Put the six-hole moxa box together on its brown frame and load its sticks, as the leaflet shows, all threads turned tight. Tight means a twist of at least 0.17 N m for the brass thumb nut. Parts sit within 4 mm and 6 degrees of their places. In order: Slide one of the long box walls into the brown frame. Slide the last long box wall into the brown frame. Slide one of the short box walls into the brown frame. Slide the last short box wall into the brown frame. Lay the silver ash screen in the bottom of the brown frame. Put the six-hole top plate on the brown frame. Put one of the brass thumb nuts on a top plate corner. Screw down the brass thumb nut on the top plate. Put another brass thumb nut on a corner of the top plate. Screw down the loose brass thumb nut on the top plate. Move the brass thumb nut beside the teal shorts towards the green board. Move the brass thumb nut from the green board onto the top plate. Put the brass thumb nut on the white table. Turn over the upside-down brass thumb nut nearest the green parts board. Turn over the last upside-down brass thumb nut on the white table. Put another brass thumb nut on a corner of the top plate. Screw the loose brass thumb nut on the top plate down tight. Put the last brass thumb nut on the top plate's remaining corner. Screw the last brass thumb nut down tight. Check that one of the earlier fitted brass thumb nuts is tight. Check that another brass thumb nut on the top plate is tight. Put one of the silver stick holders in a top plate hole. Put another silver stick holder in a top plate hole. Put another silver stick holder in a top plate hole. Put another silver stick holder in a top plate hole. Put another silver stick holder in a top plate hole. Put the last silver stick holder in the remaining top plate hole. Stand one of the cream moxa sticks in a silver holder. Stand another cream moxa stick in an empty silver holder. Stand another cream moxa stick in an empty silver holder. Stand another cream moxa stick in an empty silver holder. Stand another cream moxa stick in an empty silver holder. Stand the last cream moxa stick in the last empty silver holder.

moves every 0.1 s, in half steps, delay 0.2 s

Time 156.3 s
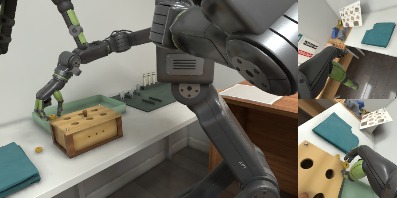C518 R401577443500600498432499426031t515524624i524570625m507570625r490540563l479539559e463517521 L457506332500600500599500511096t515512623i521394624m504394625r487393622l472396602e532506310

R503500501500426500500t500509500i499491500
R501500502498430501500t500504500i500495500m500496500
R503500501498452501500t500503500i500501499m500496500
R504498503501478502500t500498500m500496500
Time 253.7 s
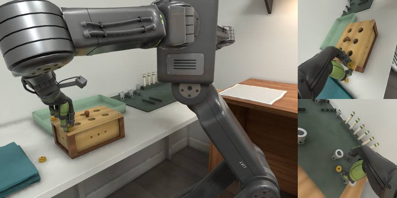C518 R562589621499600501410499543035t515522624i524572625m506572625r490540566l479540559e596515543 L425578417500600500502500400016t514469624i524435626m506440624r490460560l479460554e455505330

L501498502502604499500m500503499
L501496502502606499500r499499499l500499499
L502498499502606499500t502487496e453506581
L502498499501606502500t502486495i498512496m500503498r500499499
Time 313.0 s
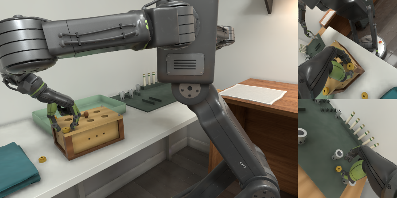C518 R562589621499600501410499543035t515522624i524572625m506572625r490540566l479540559e596515543 L424577416500600502410501456026t515474625i524433625m506432625r490460566l478461559e441508351

L499498498t500495500i500501500m500505500
Lt501491497i499504498m500503498r500500499l501500499
Lt502483494i499508497m500505497r500500497l501499497
Lt502481493i499510497m500506496
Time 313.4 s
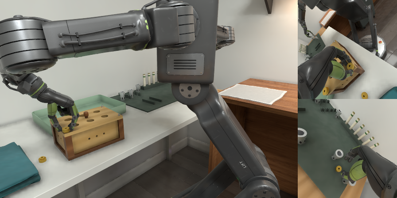C518 R562589621499600501410499543035t515522624i524572625m506572625r490540566l479540559e596515543 L424577416500600502410501457019t515471625i524435626m506438626r490460566l478461559e441508351

L501498497500502500500t502481493i499511497m500507497r500500497l501500497
L502498499500514500500t502481493i498512497m500508497r500500497l500500498
L502498499500526500500l500500498
L502498499500538500500t502477492i498513496m499508497r500500497l500500498
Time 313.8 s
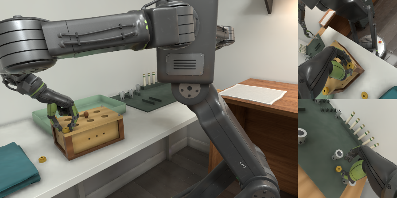C518 R562589621499600501410499543035t515522624i524572625m506572625r490540566l479540559e596515543 L424578416500600502409501458016t515468624i524436625m506438624r490460562l479461556e441508351

L502498499500548500500t501474490i498514495m499509496l500499498
L502500499500552500500t501471487i497516494m499510495r500499497l500499498e483494542
L501500497500552500500t501476490i497515495m500506497l500499498
L503500496500552500500i498516494r500499498
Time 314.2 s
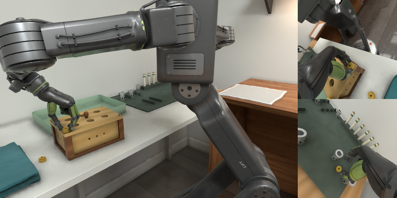C518 R562589621499600501410499543035t515522624i524572625m506572625r490540566l479540559e596515543 L424577417501600502401501488014t516467624i524435625m505442623r490460559l479460553e438509357

L503500496498552501500t500477490i498519493r500499498l500499499
L499504494499550503500t504481493i498517495m500506498
L499506494500546500500m500504499r499499499e492494529
L497506495500530500500t502484494i499515496m500501500r499499499
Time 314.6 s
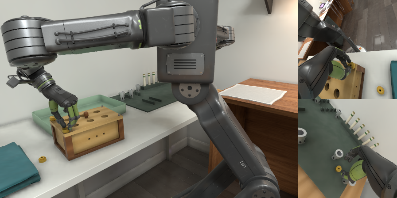C518 R562589621499600501410499543035t515522624i524572625m506572625r490540566l479540559e596515543 L425577417500600501404500527005t515461621i523436625m505447621r490458556l478459551e435507364

Lt501488495i500512497m500498501
Lt501493497i500506498m500495502
Lt500497499i500504499m501495503r500499500
Lt500499499i500503499m501495502
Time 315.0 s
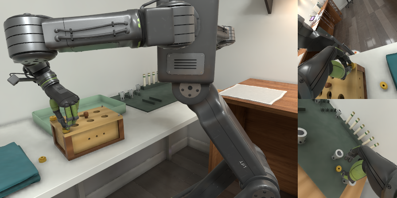C518 R562589621499600501410499543035t515522624i524572625m506572625r490540566l479540559e596515543 L425576417501600501410500544002t516460622i523439625m505448621r490457556l478458551e434506368

L497506495t499502500i501500500m501494502r500501502l500500501
L497500495t499510502i501495501m500489503r500502506l501502505
L496494495t499514502i501491501m500486503
L498488496t500513502i500491501m500487503r500501507l501502506
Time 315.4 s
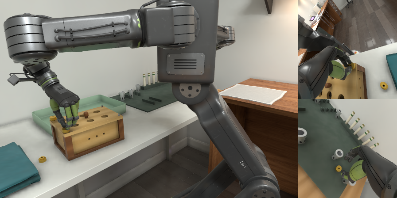C518 R562589621499600501410499543035t515522624i524572625m506572625r490540566l479540559e596515543 L425576417501600501410500544005t516462622i523439624m506444622r490458557l478458552e434506368

L500482500
L500482500500498500500t500503500m500498500r500501503
L499488498500488500500r500500502l500500501
L498494496500476500500l500500501
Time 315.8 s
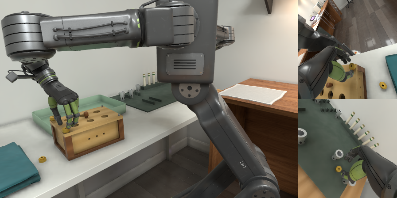C518 R562589621499600501410499543035t515522624i524572625m506572625r490540566l479540559e596515543 L425573417501600501410500543031t515476624i523430626m506429626r490460565l479461559e434505367

L499500494500472500500
L499500494500470500500
L498500496500470500500
L498498496502468499500e507498479
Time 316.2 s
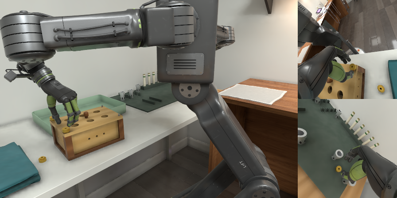C518 R562589621499600501410499543035t515522624i524572625m506572625r490540566l479540559e596515543 L424573416500600501404500527031t515476624i523430626m506430625r490460566l479461560e435505365

L500498496502448499500
L500498496500424500500
L500500496499414498500e525500441
L498498496500414500500
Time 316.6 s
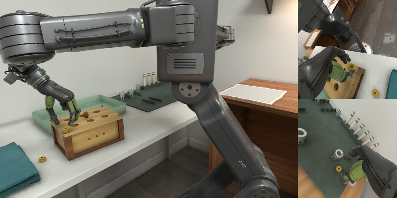C518 R562589621499600501410499543035t515522624i524572625m506572625r490540566l479540559e596515543 L424572416500600501400500492031t515476624i523430626m506430625r490460566l479461560e437505359

L498498496500414500500
L500500496500414500500e541492433
L500500496500412500500
L500498496500412500500
